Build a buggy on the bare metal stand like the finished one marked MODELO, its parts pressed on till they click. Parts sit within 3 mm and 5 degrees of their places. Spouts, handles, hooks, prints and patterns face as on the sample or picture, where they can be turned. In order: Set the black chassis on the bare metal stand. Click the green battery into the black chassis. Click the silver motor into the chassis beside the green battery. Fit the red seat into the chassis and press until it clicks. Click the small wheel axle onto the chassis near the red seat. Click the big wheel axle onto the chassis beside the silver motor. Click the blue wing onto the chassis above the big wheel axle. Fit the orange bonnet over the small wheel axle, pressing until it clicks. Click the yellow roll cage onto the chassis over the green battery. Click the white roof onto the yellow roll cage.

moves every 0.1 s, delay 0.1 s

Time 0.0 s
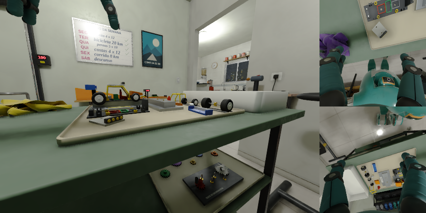C509 R546438287500600501402500482126t500425646i512574647m488574647e606409250 L459465305501600500598499518126t500575645i512426647m488426647e397421266 E489509

hold
B501499500
B502496499
B504492498
B506488496
B508484495
B510480495
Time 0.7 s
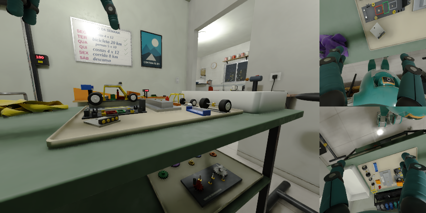C509 R546438286500600501402500482126t500425646i512574647m488574647e607409251 L459465305501600500598499517126t500575645i512426647m488426647e398421267 E489509

B512477494
B513474493
B514471492
B516468491
B517466490
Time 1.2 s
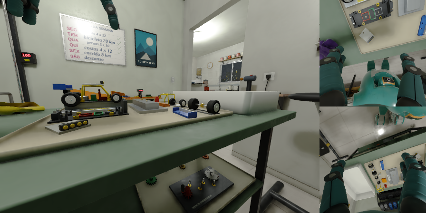C509 R546438287500600501402500482126t500425646i512574647m488574647e608409251 L459465305501600500598499517126t500575645i512426647m488426647e399421268 E489509

B518464490
B518463490
B519462490
B519462489
B519462489
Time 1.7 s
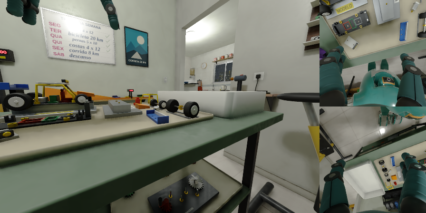C509 R547438287500600501402500482126t500425646i512574647m488574647e608409251 L459465305501600500598499517126t500575645i512426647m488426647e399421268 E489509

B519462490
B518463490
B518464490
B517465490
B517467491
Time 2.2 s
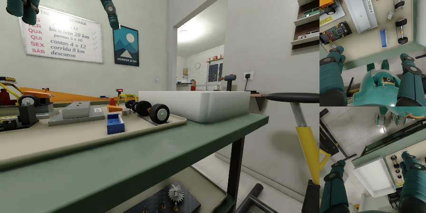C509 R546438287500600501402500482126t500425646i512574647m488574647e606409250 L459465305501600500598499517126t500575645i512426647m488426647e397421266 E489509

B515470492
B514472492
B512475493
B511479494
B509482495
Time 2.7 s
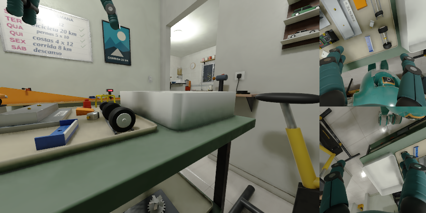C509 R547438287500600501402500482126t500425646i512574647m488574647e606409251 L459465305501600500598499517126t500575645i512426647m488426647e397421267 E489509

B507485496
B505489497
B503493498
hold
hold
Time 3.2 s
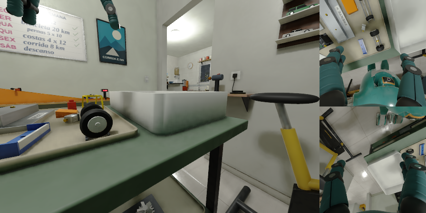C509 R547438287500600501402500482126t500425646i512574647m488574647e605409250 L459465305501600500598499518126t500575645i512426647m488426647e396421266 E489509

hold
E508500
E531500
E565500
E598500
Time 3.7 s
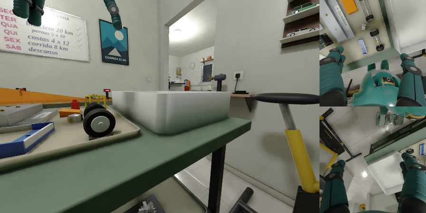C509 R550438283500600501401500488126t500425646i512574647m488574647e607409243 L465465307501600500599499511126t500575645i512426647m488426647e399421273 E493509

E619500
E624500
E612500
E584500
hold
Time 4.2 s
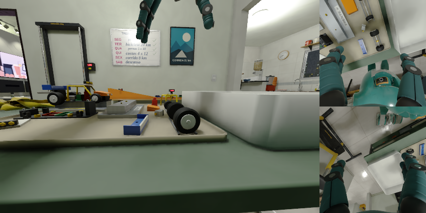C509 R574438241500600501413500550126t500425646i512574647m488574647e595409176 L519465312501600500586499449126t500575645i512426647m488426647e447421323 E530509

hold
hold
hold
hold
hold
hold
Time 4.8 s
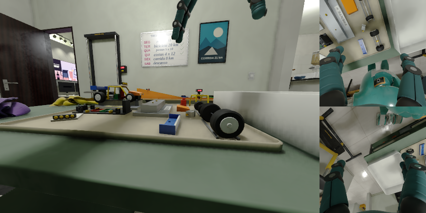C509 R575438236500600501417500557126t500425646i512574647m488574647e591409169 L526465310501600500582499443126t500575645i512426647m488426647e454421327 E534509

L492503503500499500500
L484507506500498500500t500496500i500504500m500504500
L478509509500497500500t500488500i500512500m500512500
L474510510500496500500t500488500i500512500m500512500
L473511510500496500500t500490500i500511500m500511500
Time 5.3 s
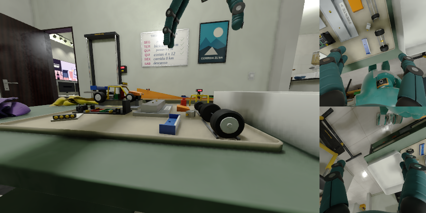C509 R575438236500600501417500557126t500425646i512574647m488574647e591409169 L515469314501600500585499447109t500564646i512438647m488438647e445424329 E534509

L473511510500497500500t500493500i500511500m500511500
L474511510500497501500t500494500i500511500m500511500
L474511510500496501500t500494500i500511500m500511500e473508498
L473511510500496500500t500494500i500511500m500511500e471508496
L473510510500496500500t500493500i500511500m500511500e471510496
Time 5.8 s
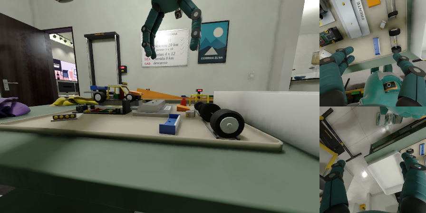C509 R575438236500600501417500557126t500425646i512574647m488574647e591409169 L503475319501600500588499452087t500556646i512451647m488451647e429430328 E534509

L473511510500496500500t500492500i500511500m500511500e473511495
L474511510500497500500t500491500i500512500m500512500
L474511510500497500500t500491500i500512500m500512500
L474511510500496501500t500491500i500512500m500512500
L474511510500496501500t500492500i500512500m500512500
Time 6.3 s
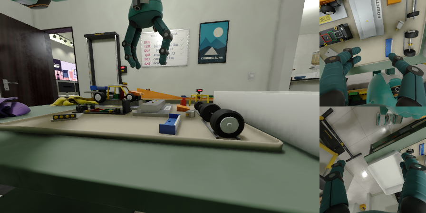C509 R575438236500600501418500557126t500425646i512574647m488574647e591409169 L488481325501600500591499459059t500543646i512468647m488468647e414436325 E534509

L474511510500497500500t500489500i500506500m500506500
L473511510500497500500t500488500i500505500m500505500
L473511510500496500500t500488500
L474510510500496500500t500497499i500505499m500505499
L474511510500496501500t500488496i500511497m500511497
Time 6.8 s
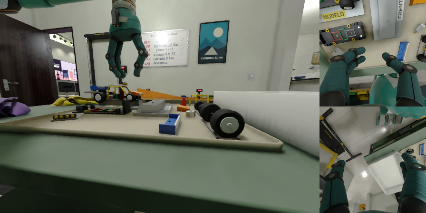C509 R575438236500600501417500557126t500425646i512574647m488574647e591409169 L474487331501600500594499465036t500529646i512476647m488476647e401443319 E534509

L474511510500497501500t500496499i500503499m500503499
L473511510500497500500t500487497i500507498m500507498
L473511510500496500500t500501501i500494501m500494501
L474511510500496500500t500502501
L474511510500496500500t500505502
